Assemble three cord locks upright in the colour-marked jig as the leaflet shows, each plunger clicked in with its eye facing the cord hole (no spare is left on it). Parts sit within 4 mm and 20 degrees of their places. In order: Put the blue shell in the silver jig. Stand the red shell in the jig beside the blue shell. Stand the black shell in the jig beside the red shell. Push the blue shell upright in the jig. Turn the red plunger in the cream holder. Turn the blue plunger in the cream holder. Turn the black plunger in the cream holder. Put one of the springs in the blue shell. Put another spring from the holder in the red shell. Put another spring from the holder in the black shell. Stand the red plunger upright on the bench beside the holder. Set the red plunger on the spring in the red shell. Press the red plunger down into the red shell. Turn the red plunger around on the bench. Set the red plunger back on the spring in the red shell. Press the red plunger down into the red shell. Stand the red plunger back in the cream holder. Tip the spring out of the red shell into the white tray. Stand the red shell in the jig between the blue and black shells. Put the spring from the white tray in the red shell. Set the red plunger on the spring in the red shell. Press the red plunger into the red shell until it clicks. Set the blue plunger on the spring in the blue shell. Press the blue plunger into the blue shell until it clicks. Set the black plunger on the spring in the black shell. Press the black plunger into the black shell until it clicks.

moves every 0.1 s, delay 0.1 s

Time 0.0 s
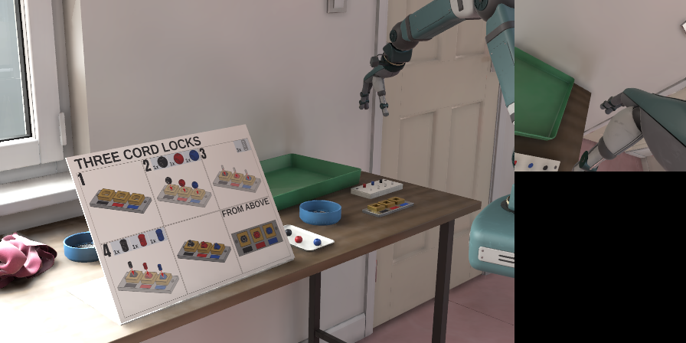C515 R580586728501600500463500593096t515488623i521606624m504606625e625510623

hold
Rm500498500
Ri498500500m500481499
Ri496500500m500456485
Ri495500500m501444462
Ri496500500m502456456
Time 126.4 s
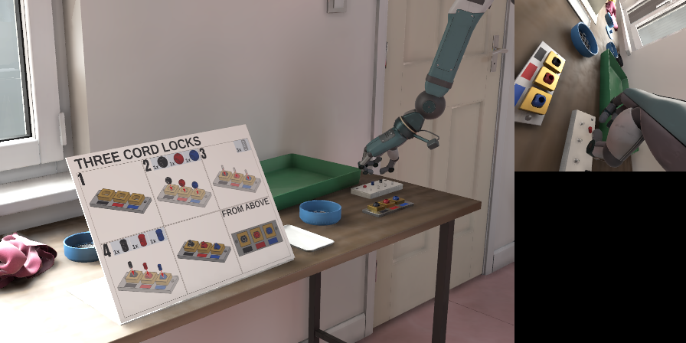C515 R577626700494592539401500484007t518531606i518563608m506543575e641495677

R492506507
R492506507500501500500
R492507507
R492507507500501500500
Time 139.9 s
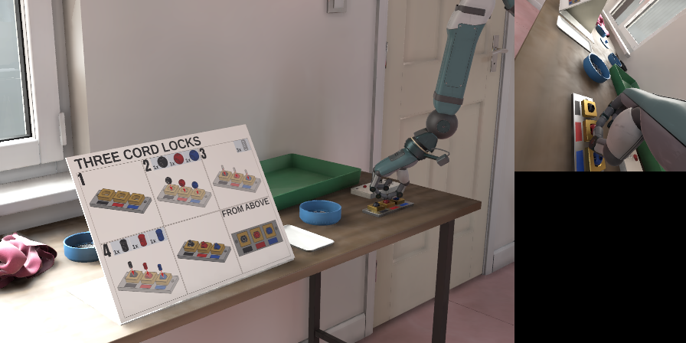C515 R580635672493599514400493497000t517536607i519551608m507543572e636499666

Rt500494501i499506500
Rt500493501i498511500m500500501
Rt500497500m500500502
hold
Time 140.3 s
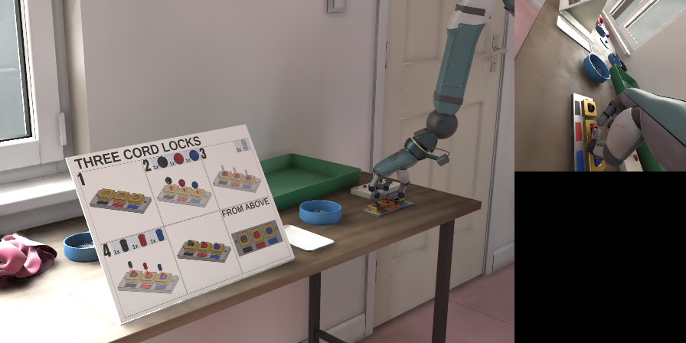C515 R580635672493599514400493497006t517530608i518559608m507543572e636499666

Rt500501499i500502500
Rm500500501
hold
R500499500
R500497500
R500494500
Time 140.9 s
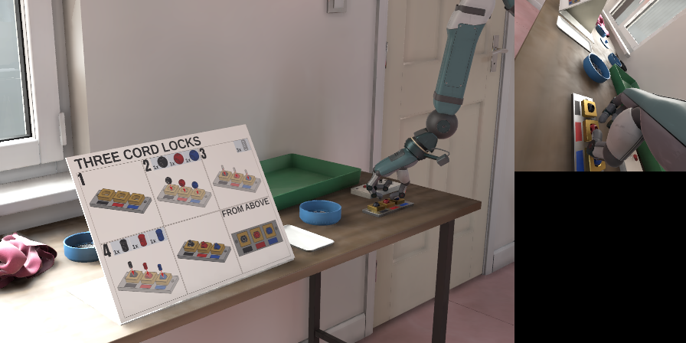C515 R580634672493599514400493497007t517531607i518563608m507543574e636498666

R499491501
R498490507500501500500
R497489515500503500500
R495489528500506500500
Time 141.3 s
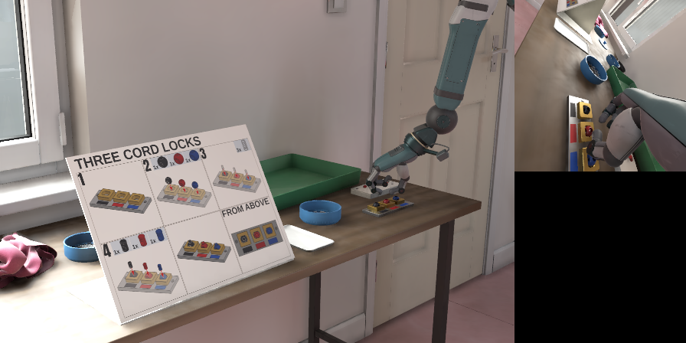C515 R580631674493599514400493498007t517531607i518563608m507543574e639496668

R492489540500509500500
R492498544500510500500
R493507542500509500500
R495513534500507500500
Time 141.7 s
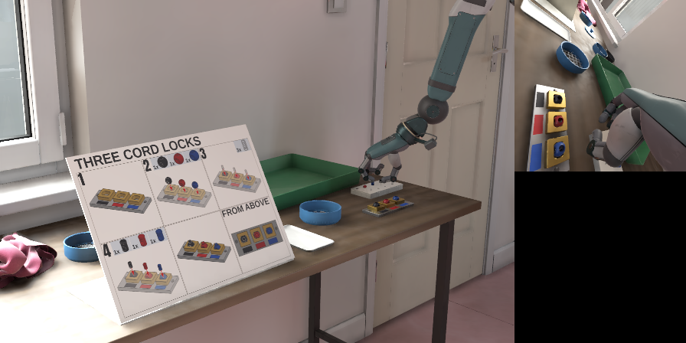C515 R577628690495599514401493511007t517531607i518563608m507543574e639497675

R497514525500505500500
R499513515
R499511506
R500506502
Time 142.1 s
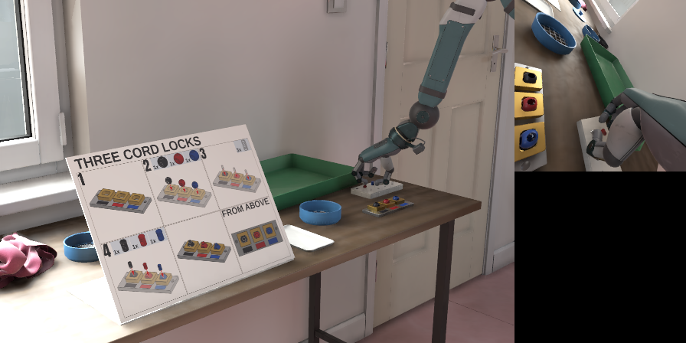C515 R575634699496599514402494517007t517531607i518563608m507543574e636502680

hold
hold
hold
R500502500t500505500i500494500
R500503501
